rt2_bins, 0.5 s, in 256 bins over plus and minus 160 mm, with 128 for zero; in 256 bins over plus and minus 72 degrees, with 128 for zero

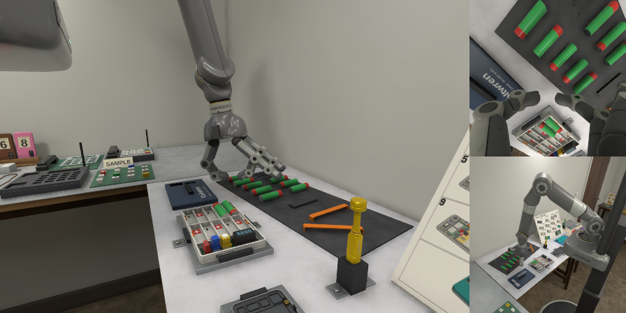R 486 147 55, 10 -11 -99, 68 -72 15, 25, tips 0 -25 159, 30 125 157, 0 23 160, -30 123 158. Camera 184 -407 270, 47 85 -24, 87 -49 -3

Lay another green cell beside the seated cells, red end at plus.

0 177 206 120 127 127 63 214 128 128 128 128 128 128 128 128 128 128 128 128
